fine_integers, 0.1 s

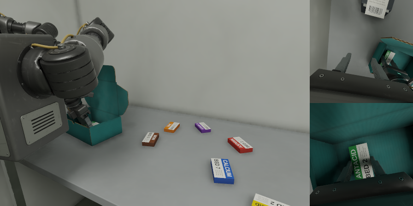R 456 -3 21, 31 -15 -94, -43 -90 0, 51. L 531 151 174, 12 -3 -99, -28 -96 -1, 60. Base. Camera -331 -572 403, 92 26 -29, 26 -96 -4
45612,-280,2102,29433,-6567,5262,5132,53050,15105,17382,30948,-4379,1879,5971,0,0,0

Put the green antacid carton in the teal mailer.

45636,-269,2089,29424,-6551,5132,6632,53080,15088,17379,30950,-4378,1874,5971,-10,0,-3
